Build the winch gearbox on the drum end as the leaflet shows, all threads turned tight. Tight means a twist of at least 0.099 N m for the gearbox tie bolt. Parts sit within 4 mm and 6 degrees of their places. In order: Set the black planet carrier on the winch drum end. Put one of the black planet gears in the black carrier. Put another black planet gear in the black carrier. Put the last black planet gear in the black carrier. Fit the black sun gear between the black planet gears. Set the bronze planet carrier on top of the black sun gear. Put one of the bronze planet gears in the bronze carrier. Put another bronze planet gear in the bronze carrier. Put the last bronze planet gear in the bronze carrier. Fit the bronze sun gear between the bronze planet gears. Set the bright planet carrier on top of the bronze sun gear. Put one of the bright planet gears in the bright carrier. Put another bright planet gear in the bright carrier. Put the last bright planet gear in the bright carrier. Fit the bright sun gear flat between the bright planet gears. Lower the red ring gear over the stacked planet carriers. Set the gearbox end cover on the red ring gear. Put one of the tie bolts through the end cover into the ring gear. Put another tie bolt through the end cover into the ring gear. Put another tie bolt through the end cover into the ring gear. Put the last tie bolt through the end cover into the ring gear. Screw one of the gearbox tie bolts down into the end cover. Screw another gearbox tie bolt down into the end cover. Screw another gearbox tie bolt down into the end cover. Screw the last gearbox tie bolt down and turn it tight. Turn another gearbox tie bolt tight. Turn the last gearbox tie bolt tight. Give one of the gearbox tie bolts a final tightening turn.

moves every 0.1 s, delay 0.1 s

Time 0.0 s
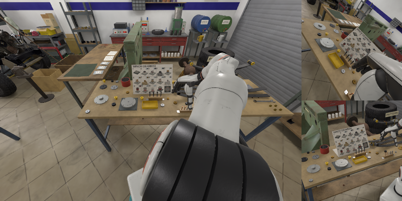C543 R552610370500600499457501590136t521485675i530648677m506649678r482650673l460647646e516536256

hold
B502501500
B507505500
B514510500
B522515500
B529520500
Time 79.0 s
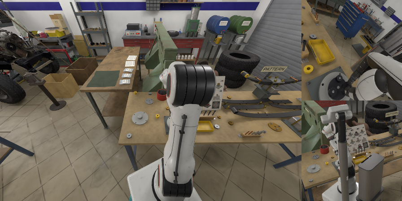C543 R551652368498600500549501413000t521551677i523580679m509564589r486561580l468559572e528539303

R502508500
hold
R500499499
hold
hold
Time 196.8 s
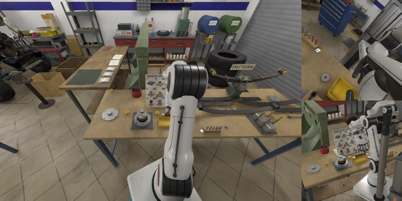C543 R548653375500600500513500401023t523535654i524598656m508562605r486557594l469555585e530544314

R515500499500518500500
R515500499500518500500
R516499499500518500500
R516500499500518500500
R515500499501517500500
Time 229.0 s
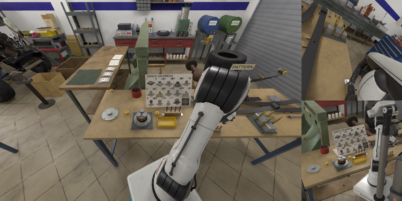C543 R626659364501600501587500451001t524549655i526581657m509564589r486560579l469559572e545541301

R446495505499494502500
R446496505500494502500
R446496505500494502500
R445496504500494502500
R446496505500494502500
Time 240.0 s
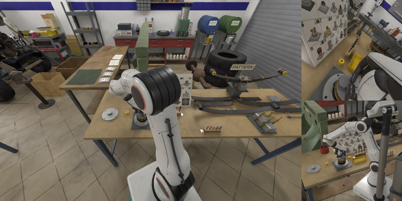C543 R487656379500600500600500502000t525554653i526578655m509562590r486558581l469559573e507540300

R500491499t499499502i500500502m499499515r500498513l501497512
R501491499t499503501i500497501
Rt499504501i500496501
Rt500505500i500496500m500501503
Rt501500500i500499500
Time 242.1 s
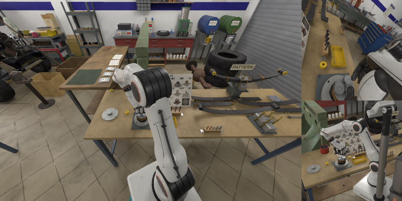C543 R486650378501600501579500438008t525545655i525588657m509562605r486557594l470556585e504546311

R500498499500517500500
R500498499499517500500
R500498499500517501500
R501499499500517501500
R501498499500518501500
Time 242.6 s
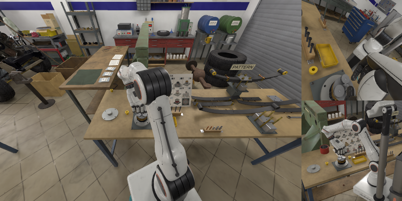C543 R486649378501600501554500416008t525545655i525588657m509562605r486557594l470556585e505548315

R500498499500517501500
R500498498500517501500
R500498499500517500500
R500498499500517500500
R500499499500517501500
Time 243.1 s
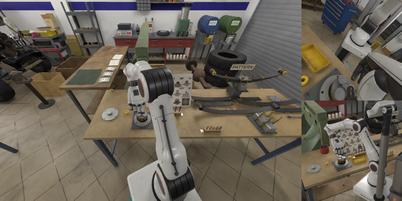C543 R485649378501600501527500404008t525545655i525588657m509562605r486557594l470556585e508549318

R501498499500515501500
R501498499500511501500
R500499499500508501500
hold
R501499499
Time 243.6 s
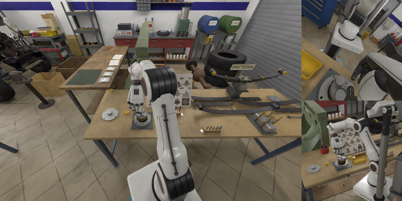C543 R485648378501600500501500400008t525545655i525588657m509562605r486557594l470556585e511549319

hold
hold
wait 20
R502506498t500498500i500502500
R504513498
R504514498
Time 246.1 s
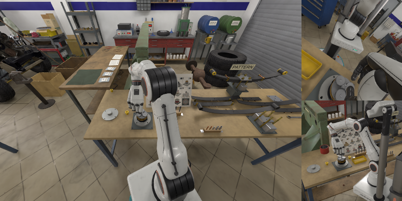C543 R485649378501600500502500400008t525545655i525588657m509562605r486557594l470556585e511549319

R502511498
R501510498
R501509499
R501508500
R501506499
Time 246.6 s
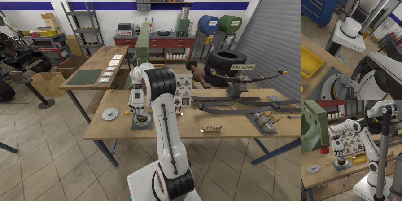C543 R486656377501600500502500400010t525544655i525590657m509562605r486557594l470556585e510550321

R501503499
hold
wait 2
R501499499t500503501i500497500
Rt500505501i501495500
Rt500505500i501495500
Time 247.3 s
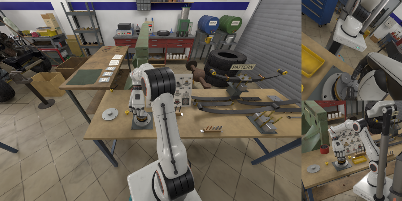C543 R486658377500600500502500400009t525545655i525589657m509562605r486557594l470556585e510550321

Rt500504500i501495500
Rt500498500i500494500
Ri500494500
R501500499t500499499i500499499
Rt500503499i500498498m500500499r500500499l500500499
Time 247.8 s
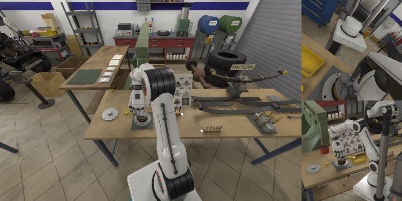C543 R486658377501600500502500400003t525547655i526582658m509562605r486557594l470556585e510550321

Rt500505498i501496497m500500496r500501497l500500497
Rt500504499i501496498m500499495r500500496l501500496
Rt500504499i501495498m500500495r500500496l501501496
Rt500503499i500496498m500500495r500500496l501501496
Rm500500496r500501496l500501497
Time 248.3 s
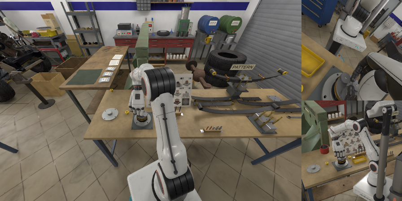C543 R486658377500600500502500400002t524548654i526582657m509561599r486557589l470557580e510551321

R501499499m500501497l500501497
R501496499m500501498r500502498
R501493499
R501491499
R500490499t500502500i500498500r499500499
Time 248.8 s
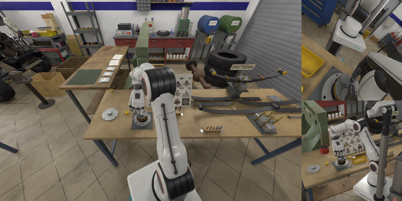C543 R486656377500600500502500400000t525551654i526579655m509562595r486559585l470558577e510550321

R500488499t500502500i500498500m500500499r499500499l500500499
R501489499t500503501i500497501m499500511r500498509l500498508
R501493499t500504501i500497501
Rt500504501i501496501
Rt500504500
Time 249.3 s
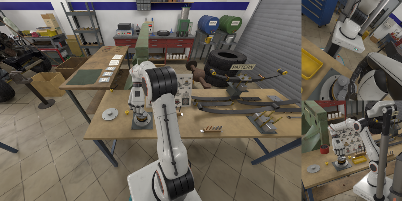C543 R486652377500600500502500400000t525555655i526576657m509561604r486557593l469556584e511549319

Rt500504500i500498500
Rt500502499i500497498m500500499l501500499
Rm500500498r500500498l501500498
Rt500496499i500503499r500500499l501500499
Rt500488502i498512500m500500501
Rt500485502i498517500r500500501l500500501
Rt500488501i498514500
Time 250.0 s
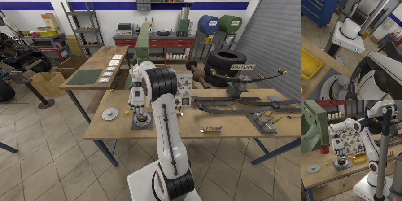C543 R486652377500600500502500400000t525552655i526579656m509562604r486557592l470556583e511549319

Rr500500501l500500501
Rt500498499
Rt500499499
Rt500500499
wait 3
R501501500t500504500i500497500
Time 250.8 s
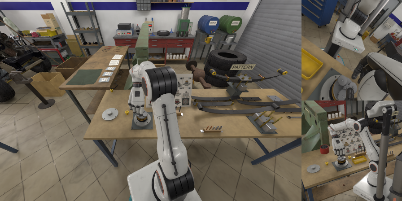C543 R486652377500600500502500400016t524540655i525593657m509562605r486557594l470556584e511549319

R501504502t500505500i500495500
R500506502i500495500
R500505502t500502500i501495500
R500504501t500502500i501495500
R501504500t500502500
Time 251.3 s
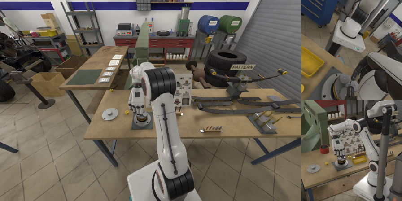C543 R486654379501600500502500400008t524545655i525587657m509562605r486557594l470556584e510550321

R501504500t500503500
R501504500t500500499i500498499
R500504499t500502498i500496498m500500497r500501497l500500498
R500503499t500499500i500499500m500500501r499500500l501500500
R501501499t500502500i500498499m500500499r500500499l500500499
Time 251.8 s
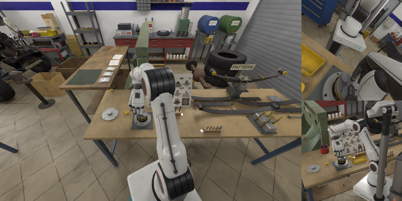C543 R486657379501600500502500400003t525548653i526583656m509562603r486557592l470556583e510551322

Rt500501501i500502501m500500502r500500502l500500501
hold
hold
hold
hold
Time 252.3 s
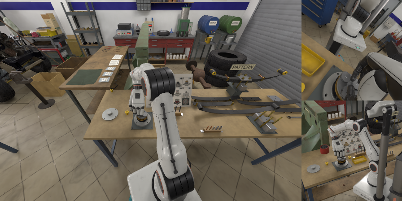C543 R486657379500600500502500400003t525549654i526584657m509562605r486557594l469556584e510551322

hold
Rt500503500i500497500
Rt500505500i500495500
Ri500495500
Rt500504500i501495500
Ri501495500
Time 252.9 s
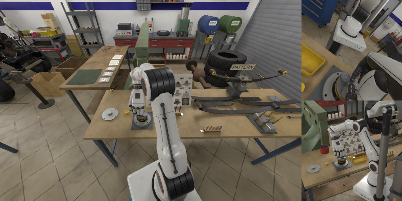C543 R486657379500600500502500400000t525553654i526580657m509561605r486557594l469556584e510551322

Rt500500499i500498499
Rt500502498i500497498m500500497r500500497l501500498
Rt501505497i501495497m500499495r500500496l501501496
Rr500500496
Rt501507497m500500495r500500496l501501496
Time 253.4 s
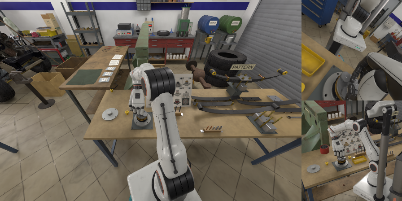C543 R486657379500600500502500400000t525552655i527579657m509561601r486557591l470556581e510551322

Rm500500495r500500496l501501497
Rm500500496r500501496l501501497
Rm500500496r500501496l500501497
Rm500500496r500501496l500501497
R501499499m500500496r499501496l500501497
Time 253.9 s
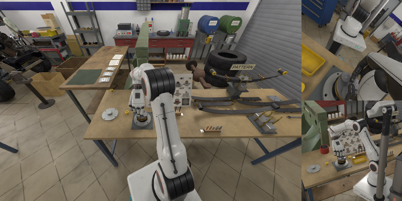C543 R486657379500600500502500400000t525553655i527579657m509561594r486558584l470558576e510551322

R501498499m500501497r499501497l500501497
R500497499
R500497499m500502498r500502498
R501497499
R501497499
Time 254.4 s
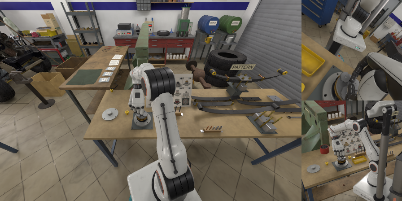C543 R486656379500600500502500400000t525553655i527579657m509563590r486560580l469559573e510551322

R501496500
R500495500
R500494499
R500494499
R501493499
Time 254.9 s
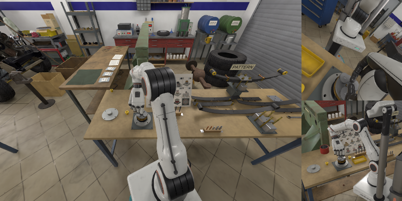C543 R486654379500600500502500400000t525553655i527579657m509563590r486560580l469559573e510550321

R501493499
hold
hold
hold
R501490499
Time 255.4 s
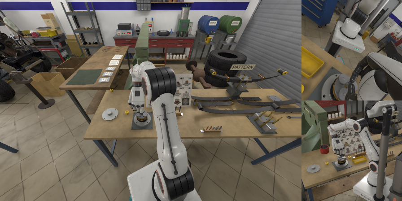C543 R486652379500600500502500400000t525553655i527579657m509563589r486560580l469559573e511550321

R499482499
R492481497500497500500
R485488493500493500500
R478499491500490500500
R474507489500489500500
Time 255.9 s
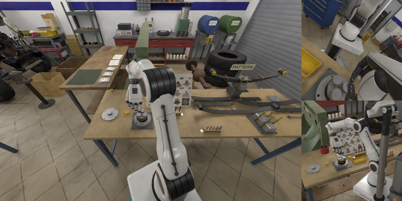C543 R481645377500600501509501400000t525553655i527579657m509563589r486560580l469559573e510549318

R473512489500488500500
R473513489500488500500
R473512489500489500500
R473512489500489500500
R473512490500488501500
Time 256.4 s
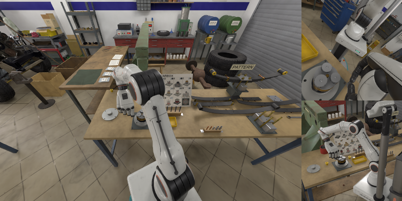C543 R468652372501600500528500404000t525553655i527579657m509563589r486560580l469559573e501551318

R473512489500488501500
R473512489500488501500
R473512490500488501500
R474513490500488501500
R473513489500489501500
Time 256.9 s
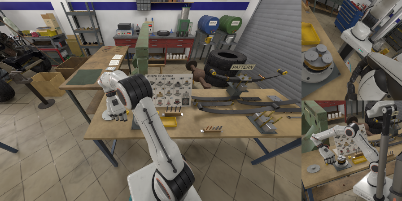C543 R451660366501600500552500414000t525553655i527579657m509563589r486560580l469559573e491556318

R473512489500489501500
R474512490500488501500
R476515491500489501500
R478520491501490501500
R486522494501494501500
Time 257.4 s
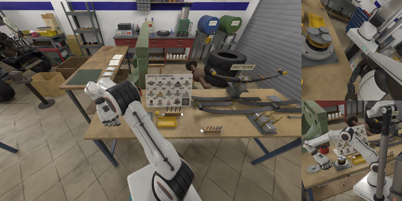C543 R436668361501600499569499427000t525553655i527579657m509563589r486560580l469559573e480562317

R494521497500497501500
R499515499
R501510499
R501506499
R501504500
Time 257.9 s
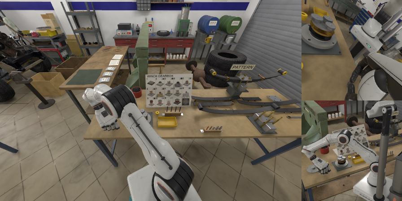C543 R433678360500600500572499430000t525553655i527579657m509563589r486560580l469559573e475567318

hold
hold
hold
Rt501505497i500496498
Rt501502499i500499499
Rt500499500i500501500
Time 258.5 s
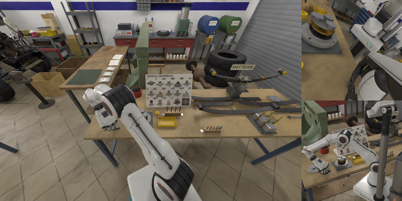C543 R433678360500600500572500430000t525553655i526579657m509563589r486560580l469559573e475567318

Rt500498500i500501500
Rt500497500i500502500
Rt500494500i499506500m500499505r500498503l500499502
Rt500496500i499506500m500498510r500499505l500499505
Rm500498510r500499505l500498504
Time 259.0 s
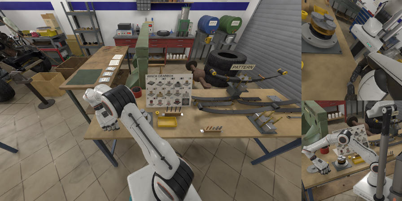C543 R433678360500600500572500430002t525549655i526582657m509563591r486560581l469559573e475567318

Rm500500509r500499509l501498507
Rm500500503
Rm500500503r500499506l500500504
Rm500501503l500500502
Rr500500502l500500502
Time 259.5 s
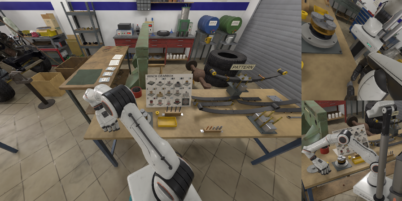C543 R433678360500600500572500430005t525547655i525586657m509561603r486557592l469556582e475567318

hold
Rl501499501
R502498500t500497500i500503500l501499501
R502492499501499500500t500495500i499504500
R501487499501497500500i499504500
R500490499501492499500
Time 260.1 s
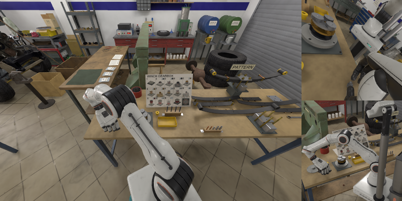C543 R433677360500600500572500431010t525544655i525589657m509562605r486557594l470555585e475566318

R501497499502488497500
R501500499504485497500
R501500499505483497500
R501500498505482497500
R500500498505482497500
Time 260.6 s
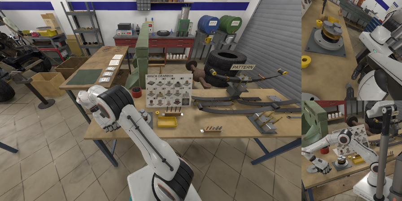C543 R433675360503600506586500450013t525542655i525591657m509562605r486557594l470555585e474564313

R501500498505482498500
R502499499505482498500
R502499499505482499500
R501500498505482499500
R502499498506483499500
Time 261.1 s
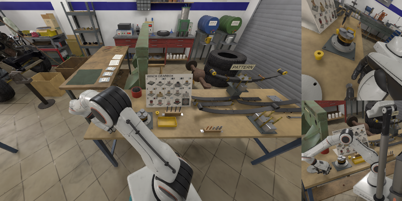C543 R433675360502599515598500482013t525542655i525591657m509562605r486557594l470555585e474559305

R502499498506483500500
R502499499505483500500
R502500499505482500500
R503500499505482501500
R503499498505483501500
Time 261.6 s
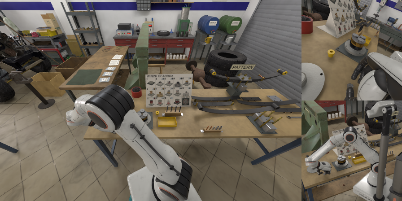C543 R433676360496597525599500517013t525542655i525591657m509562605r486557594l470555585e478552297

R503499498505483501500
R503500499505482502500
R504500500505482503500
R504499500505483503500
R503499500505483503500
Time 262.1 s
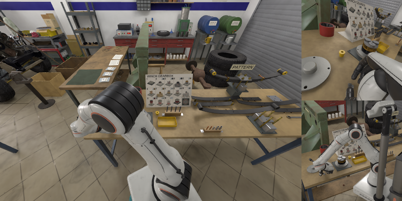C543 R434676361483594530587500549013t525542655i525591657m509562605r486557594l470555585e486546290

R503499500504484503500
R503500500503487502500
R503500500502490502500
hold
R502498500501499501500
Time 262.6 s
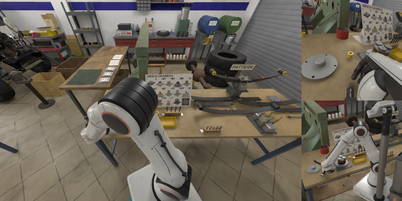C543 R434676361470591529570500571013t525542655i525591657m509562605r486557594l470555585e494541287

hold
hold
R501500500
hold
hold
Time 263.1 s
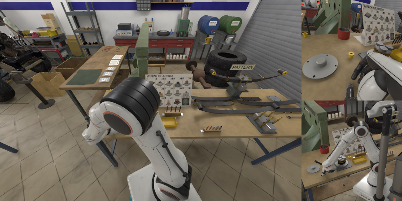C543 R434676361469591529569500572013t525542655i525591657m509562605r486557594l470555585e494541287

R502499501
hold
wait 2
R500504501
R499509502
R500510502
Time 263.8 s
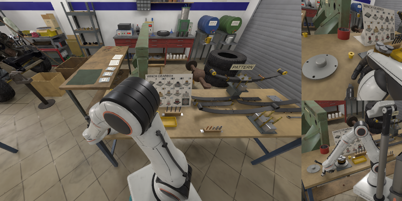C543 R434677361469591529569500572013t525542655i525591657m509562605r486557594l470555585e494541288

R501507501
R501506500500500500500
R501506500
R501504500
hold
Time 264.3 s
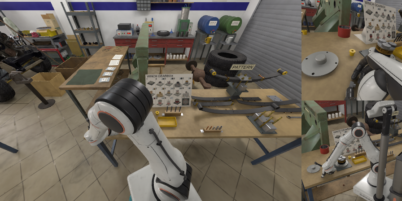C543 R433682362470591529570500572013t525542655i525591656m509562605r486557594l470555585e490543289

R501501499
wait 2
Rt499500500
R501500499t499505500i500498500
Rt499507500i500495500
Rt500505500
Ri500495500
Rt500501500i500495500
